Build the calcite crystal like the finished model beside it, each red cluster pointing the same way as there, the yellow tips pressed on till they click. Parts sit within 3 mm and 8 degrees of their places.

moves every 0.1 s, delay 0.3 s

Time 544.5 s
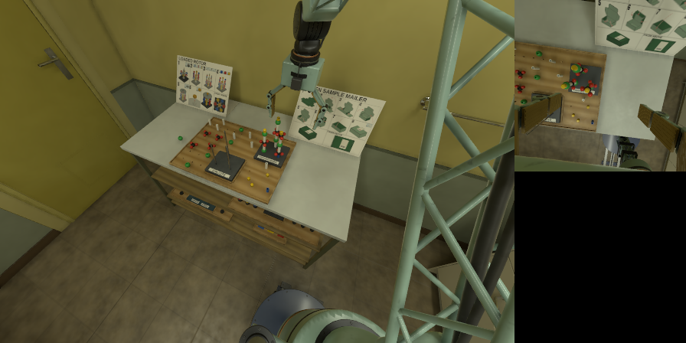C553 R535624406500600500591500458176e542466314

hold
B501500505
B504500518
B508500536
B511500552
B514499564
B515498569
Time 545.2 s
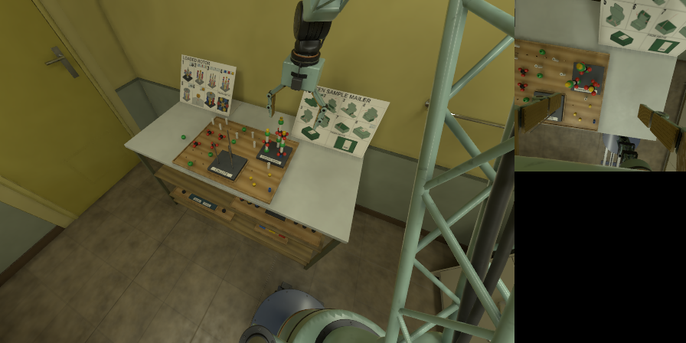C553 R535624406499600500591501458176e543466314

B515498569
B513498563
B510498551
B505499534
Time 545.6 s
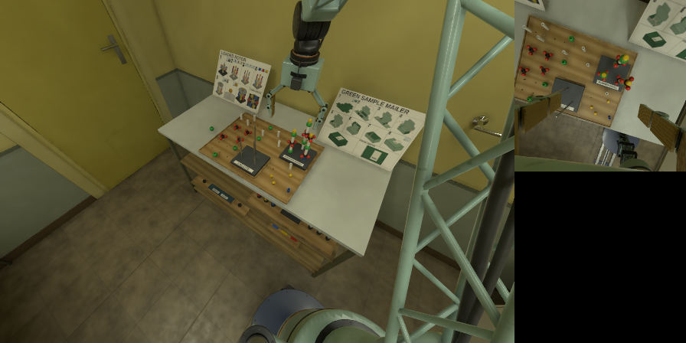C553 R535624406500600500591500458176e544466313

B501500516
hold
hold
hold
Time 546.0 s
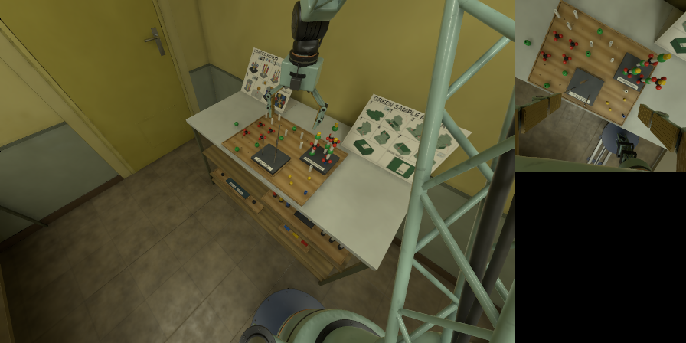C553 R535624406501600500591499458176e542466314

hold
hold
R507500508500500500460
R515500517500500500460
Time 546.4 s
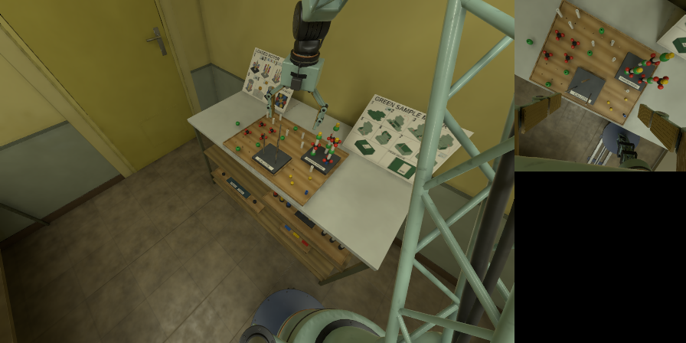C553 R535624406500600500591500458176e542466314

R525502527500500500460
R531505533500500500460
R534511536500500500460
R533519537501500500460
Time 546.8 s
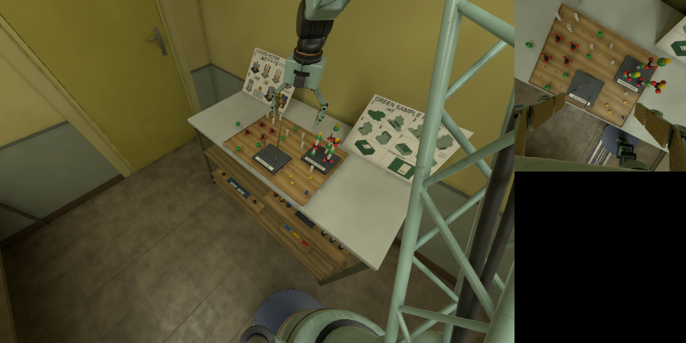C553 R539624411500600500591500458156e543467316

R529528532501500500460
R526535528502500499460
R521543523502500499460
R516547518502500499460
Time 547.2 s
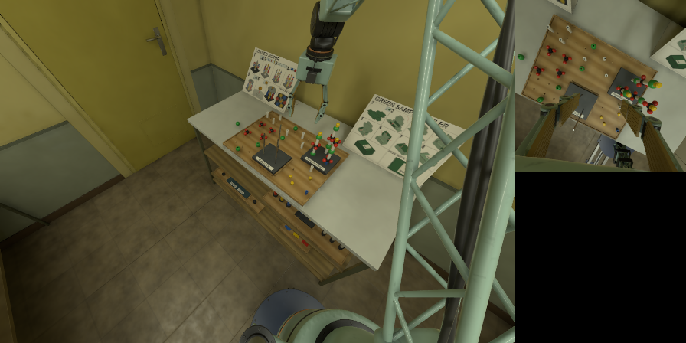C553 R552629425499600499591500458099e551476327

R511551513502500499464
R509551510
R506549506
R503545504
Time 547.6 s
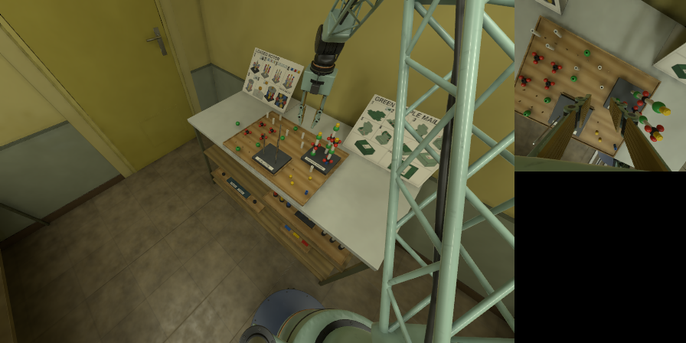C553 R560646434499600498591500458041e556489339

R500538501
R499529500
R500519500
R500510500
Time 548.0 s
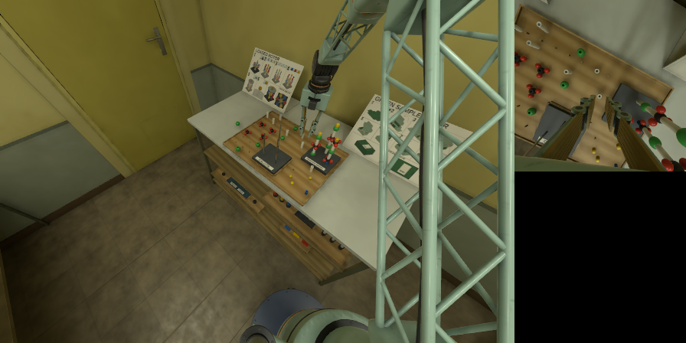C553 R563665436500600499591500458027e558501349

R500504499
hold
hold
hold
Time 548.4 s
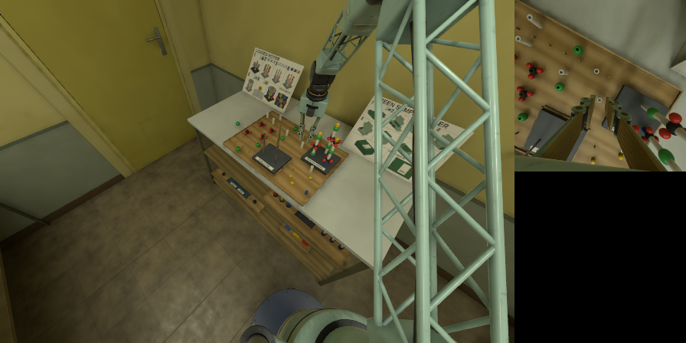C553 R563673436500600500591500458027e558505352

R498509500
R498517499
R498522499
R500518500
R500512501
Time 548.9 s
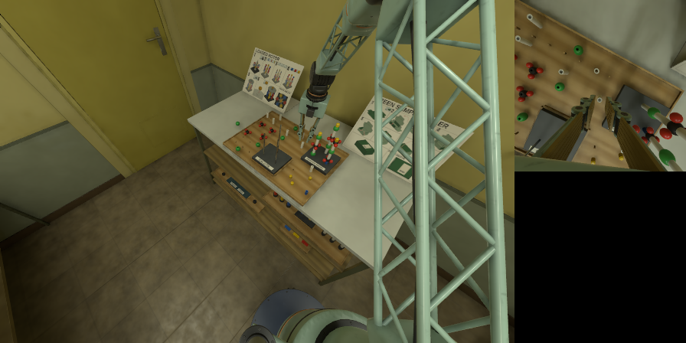C553 R562673436500600500591500458027e558506353

R500508500
hold
hold
hold
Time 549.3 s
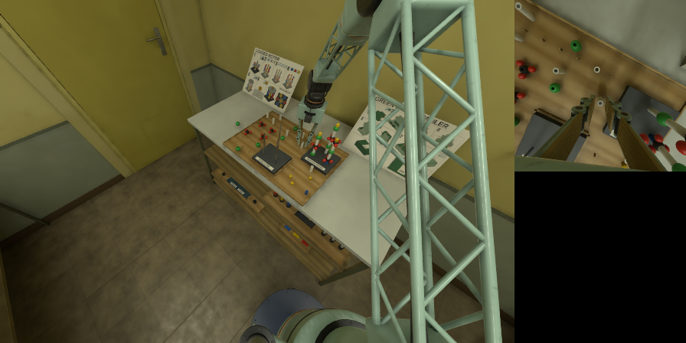C553 R562681436500600500591500458027e557510355

R500500500500500500483
hold
hold
hold
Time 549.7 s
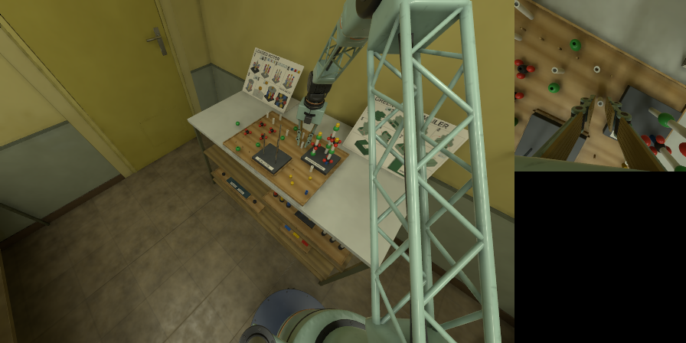C553 R562682436500600500591500458027e557510356

R500498500
R500489500
R500476500
R499461500
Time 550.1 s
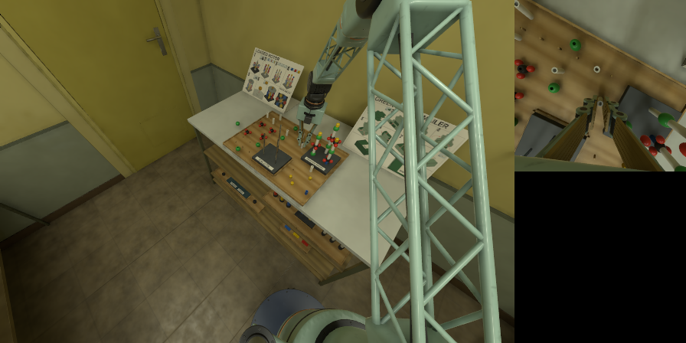C553 R562682436500600500591500458013e557511356

R498450499
R495443498
R493442498
R489444496
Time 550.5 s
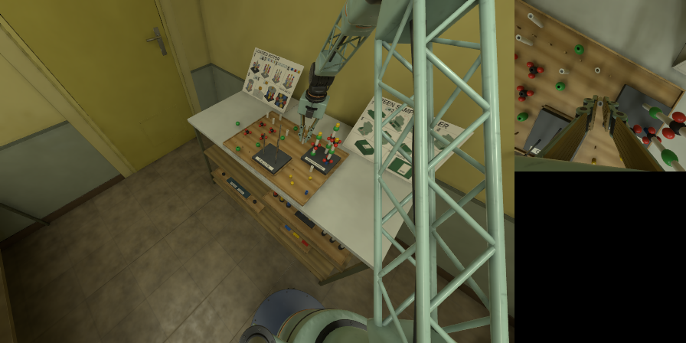C553 R562671436500600501591500458013e557505352

R486445494
R479448492
R473451490
R464459487
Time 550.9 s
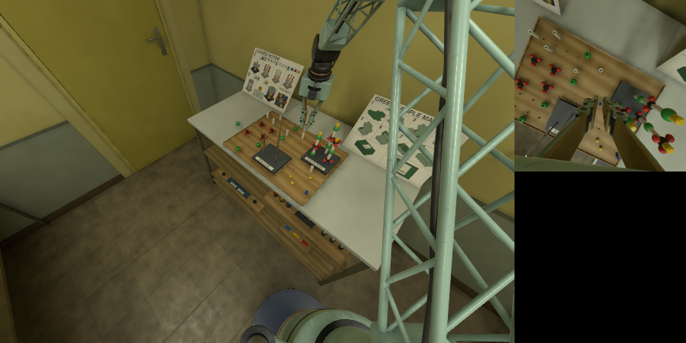C553 R558647434500600501591500458013e555491342

R458466483
R453479481
R453488482
R459498484
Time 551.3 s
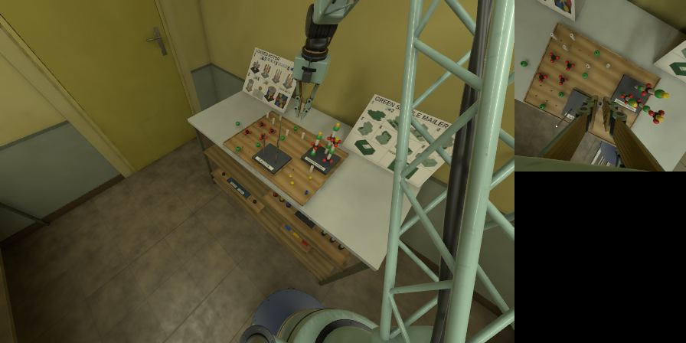C553 R546628430500600501591500458013e549480331

R468503488
R481507493
R492508497
R498505499
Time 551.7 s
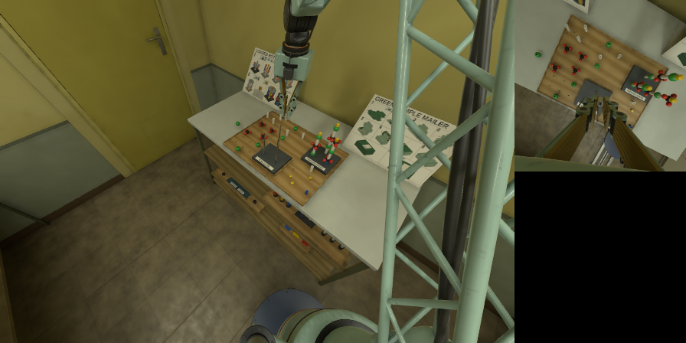C553 R529623423501600501591499458013e539474324

hold
R500501500
hold
R500501500
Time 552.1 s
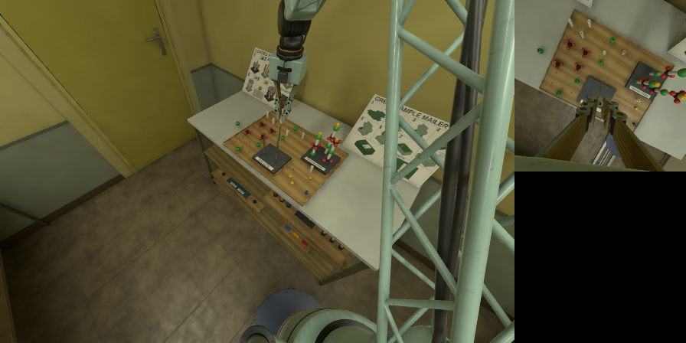C553 R525626422500600500591500458013e537475325

R500505499
R500510499
R500513499
R499515500
R499524500
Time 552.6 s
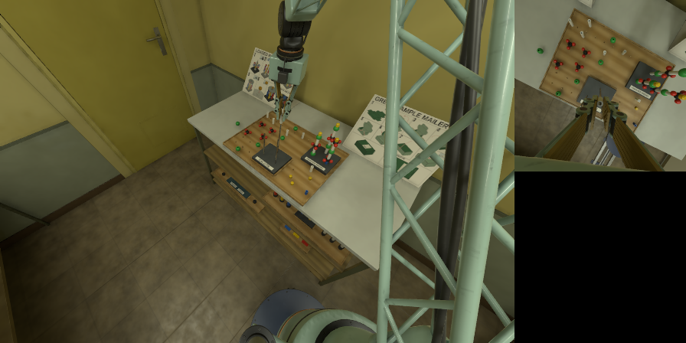C553 R525627422500600500591500458013e537475325

R500536500
R500545500
R500547500
R500548500
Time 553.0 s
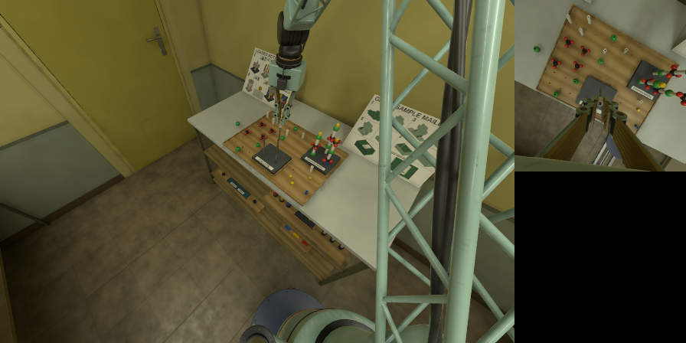C553 R525633422500600500591500458013e537478328

R500548500
R500548500
R500546500
R500539500
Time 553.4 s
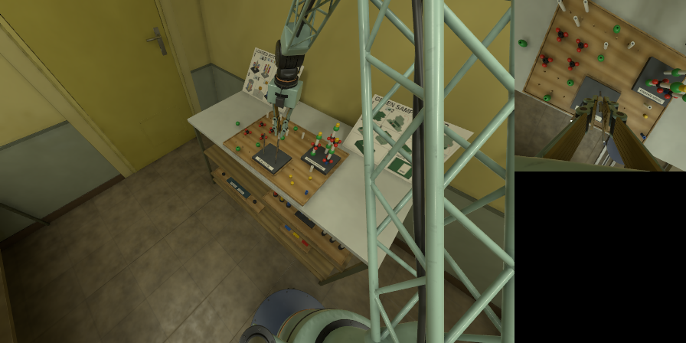C553 R525652421500600499591500458013e535487337

R500531500
R500519500
R500510500501500500513
R500503499
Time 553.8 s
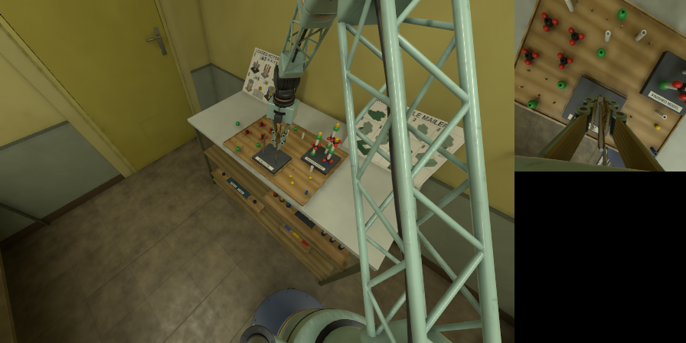C553 R525671421500600499591500458013e534497345

hold
hold
hold
hold
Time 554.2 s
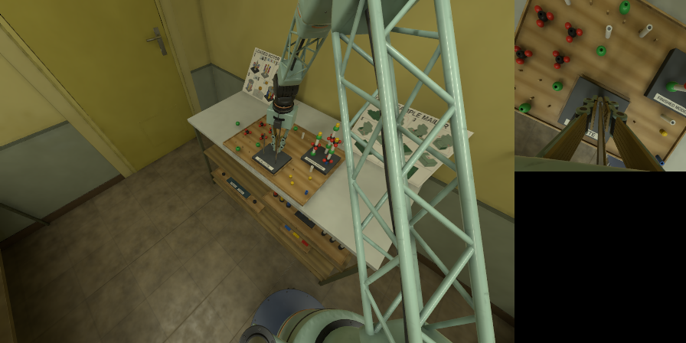C553 R525677421500600500591500458019e534500348

hold
R500491501
R502482505500499500513
R506477519500496500500
R511482535499491500500
R515490547499487500500
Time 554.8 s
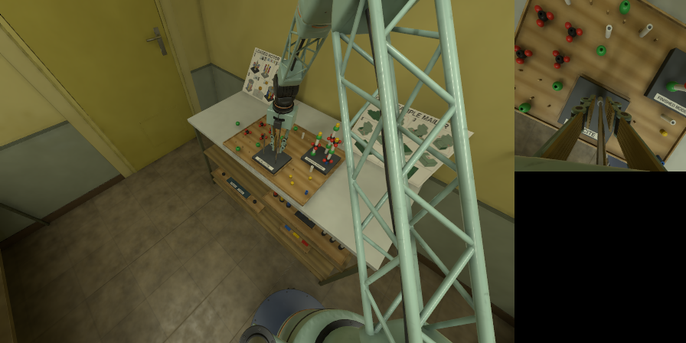C553 R525676421500600500591500458026e534500347

R517495550500485500500
R516500549501485500500
R514503545501487500500
R511510533501491500500
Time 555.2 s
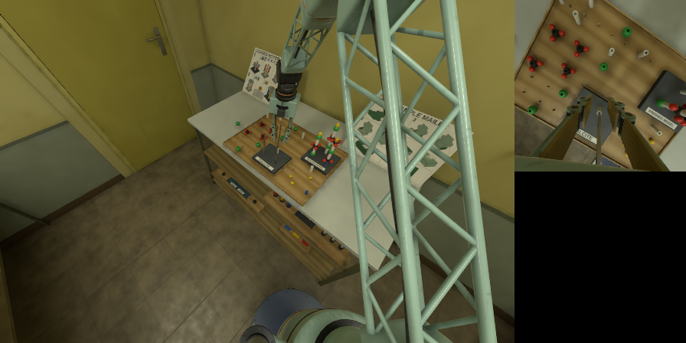C553 R529668433500600499595500468039e537502349

R507516521502495500500
R503516510
R501511504
hold
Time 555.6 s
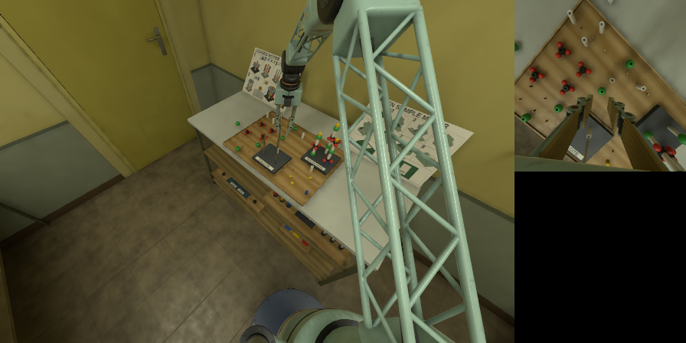C553 R535669451500600498599500485039e541514358

hold
hold
R500500500
R500502500
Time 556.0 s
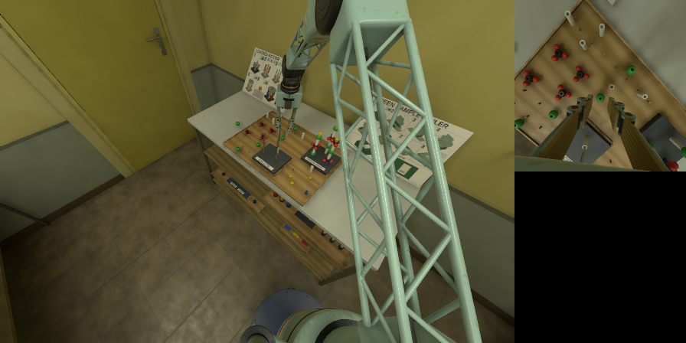C553 R536674453500600499599500487039e541518360

R500511500500499500500
R500521500
R500528500
R500525500
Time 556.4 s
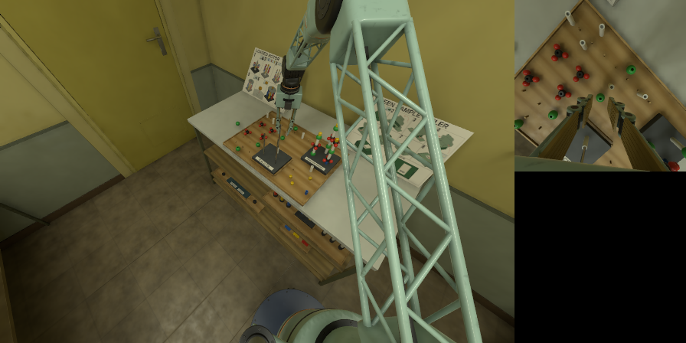C553 R536674453500600500599500487039e541517360

R500517500
R500511500
hold
hold
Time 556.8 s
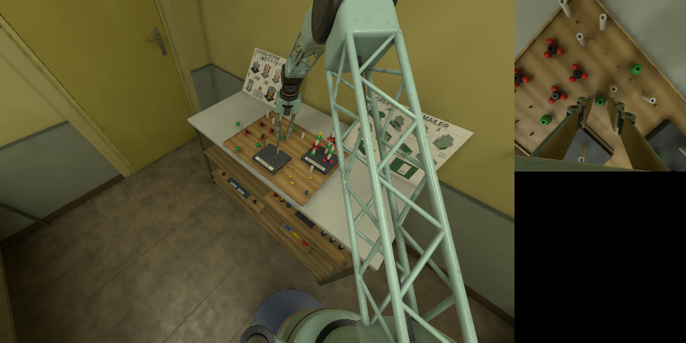C553 R536683453500600499599500488039e541523363

R500500500
R500500500500500500483
hold
hold
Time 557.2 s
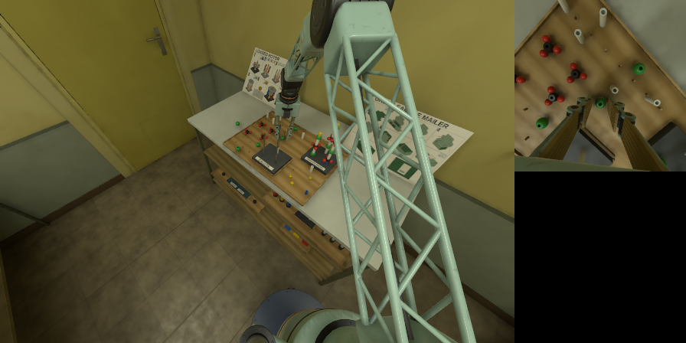C553 R536686453500600500599500488039e541525364

hold
hold
hold
R500498500
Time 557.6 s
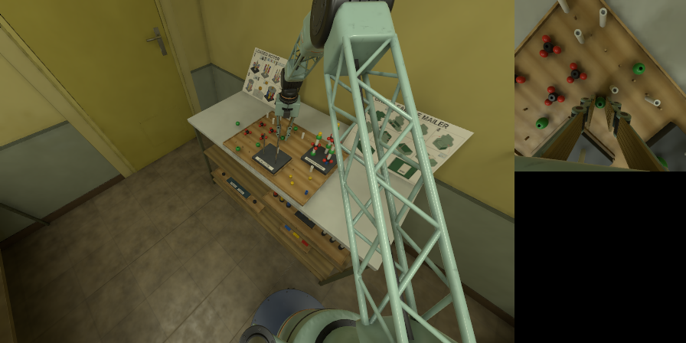C553 R536686453500600500599500488025e541525364

R500489500
R500477500
R499462499
R498452497500498500500
R495446494500492500500
R492446490499487500500
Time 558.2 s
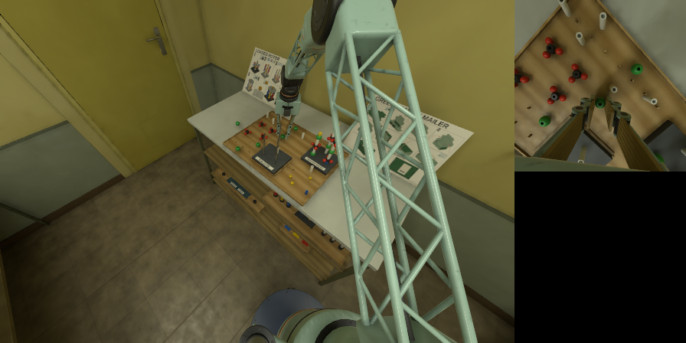C553 R536682453500600500599500488025e541522362

R487449485499484500500
R483451480499483500500
R478456473499482500500
R474464468498482499500
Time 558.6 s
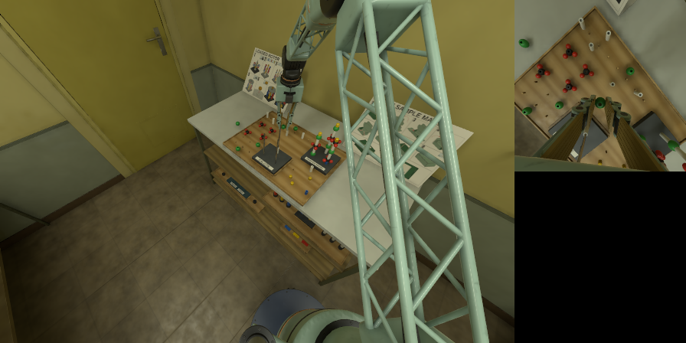C553 R533659450500600501600500500025e540504351

R470474462498482499500
R467481460498483500500
R467489459498484500500
R468496461498486500500
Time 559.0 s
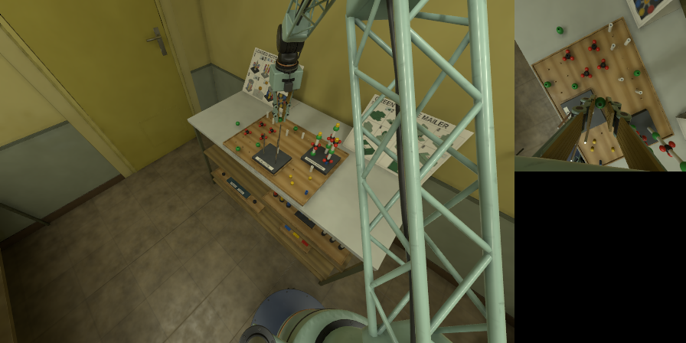C553 R525643441500600502597500522025e536493342

R473501467498490500500
R480504475498494501500
R489507486
R495507494
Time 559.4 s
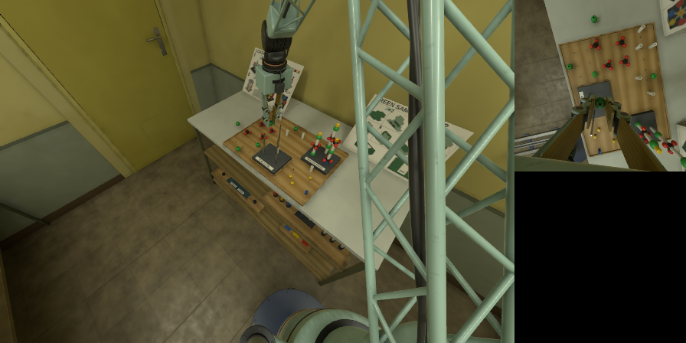C553 R511638423501600502589499545025e527480329

R499505499
hold
hold
hold
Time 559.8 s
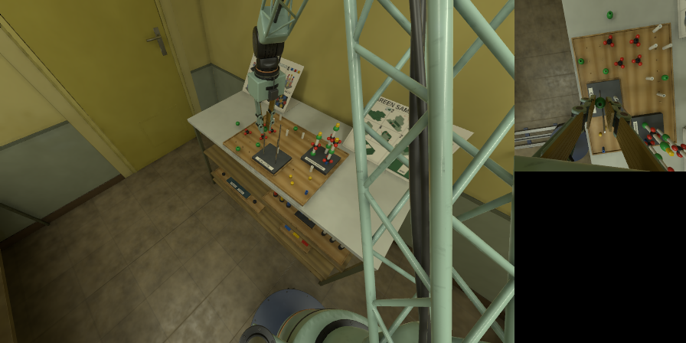C553 R506640417500600501588499548025e526480328

R500505499
R501510499
R501514499
R500516500
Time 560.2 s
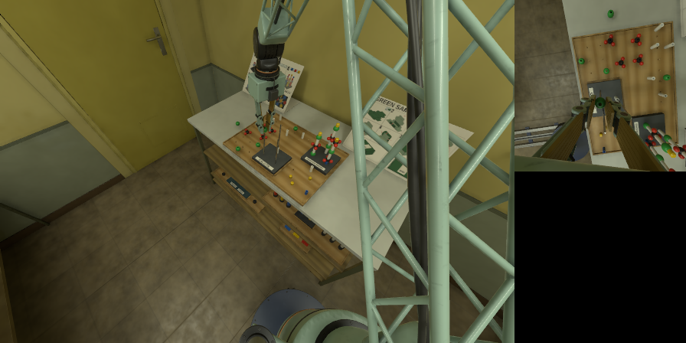C553 R506640418500600500588500548025e526480329

R500525500
R500536500
R500544500
R500547500
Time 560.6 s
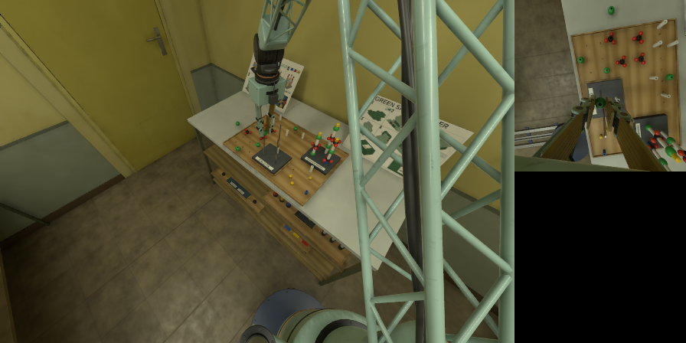C553 R507645417500600500588500548025e525482331

R499548500
R500547500
R500539500
R500531499
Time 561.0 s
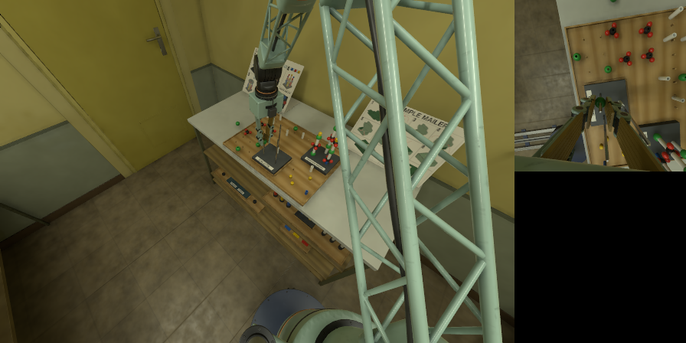C553 R507662417500600499588500548025e524491339

R500519500
R500511500501500500514
hold
hold
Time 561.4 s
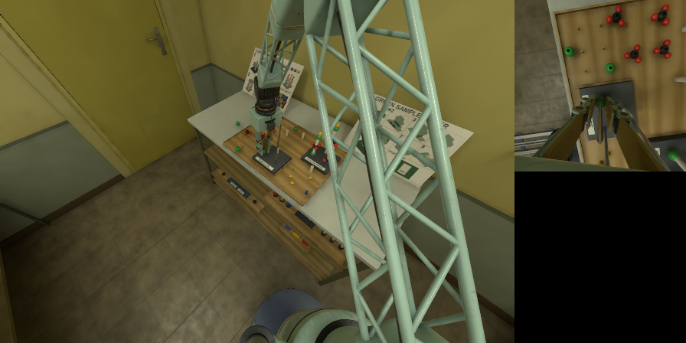C553 R507678417500600499588500548025e522501346

R500500500
R500500500
hold
hold
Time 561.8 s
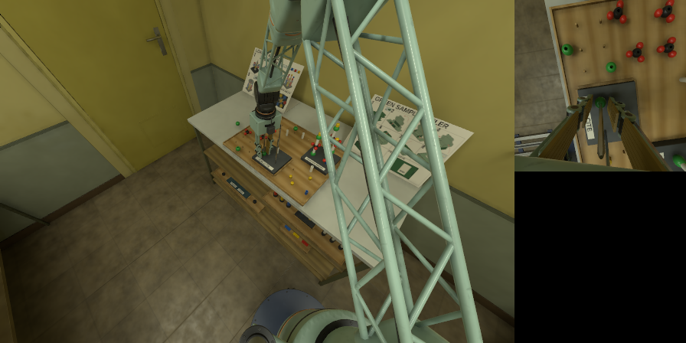C553 R507681417500600500588500548039e522502347

R500490500
R500478500
R500461500
R500452500
R500446500
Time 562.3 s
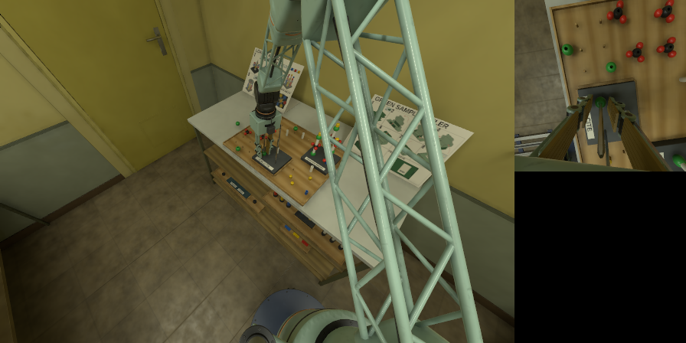C553 R507680417500600500588500548039e522502347

R500445499
R503446497499499500500
R507447492499498500487
R516454482499497500500
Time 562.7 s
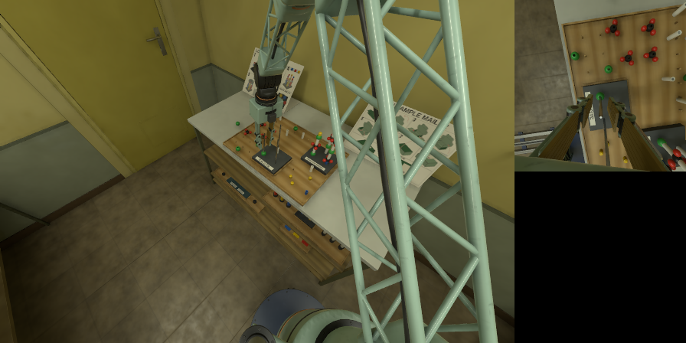C553 R507662417500600501588500548039e524490338

R524465472498496499500
R531480464498495499500
R535492460499494500500
R537501458499494500500
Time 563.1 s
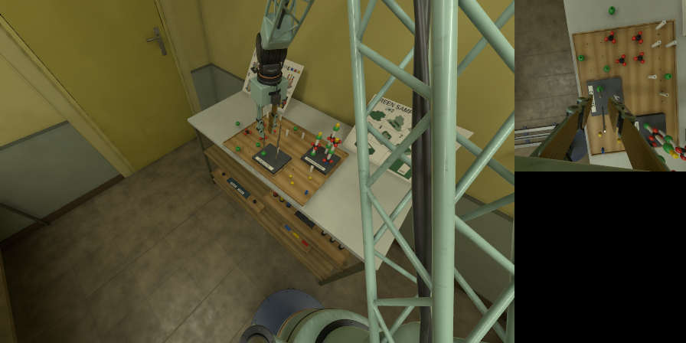C553 R509641414500600501586500550035e528478326

R538504457498494500500
R536507458498494499500
R536509458498494499500
R535513458498494499500
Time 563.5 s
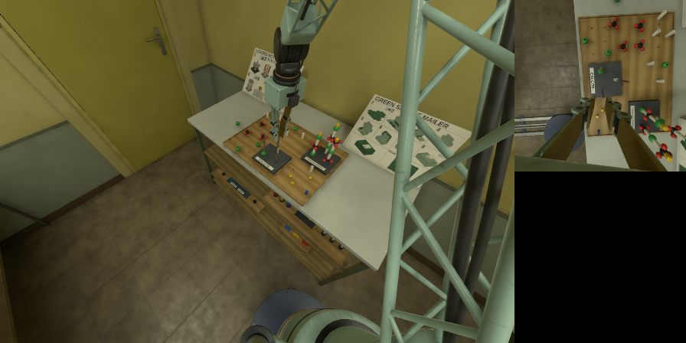C553 R523635398499600502582500557026e536467315

R535518459498494499500
R534524461498494498500
R531528464499494498500
R527535468499494499500
